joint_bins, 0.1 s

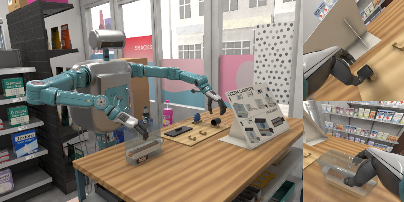R joints 83 77 -92 115 60 -33 76, 509 -282 120, 11 54 -83, 98 -21 0, 58, tips 15 11 124, 21 84 125, 4 84 125. L joints 86 45 -87 73 68 -43 24, 666 286 98, 10 -2 -100, -97 21 -10, 54, tips 15 -12 124, 21 -82 125, 4 -81 125. Torso joints 321. Base. Camera 1152 -1108 493, -56 81 -21, 83 56 -5

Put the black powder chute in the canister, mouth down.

128 128 128 128 128 128 128 114 128 128 128 128 128 128 128 128 128 127 127 128 127 127 130 128 144 128 128 128 128 128 128 128 128 128 128 128 128 128
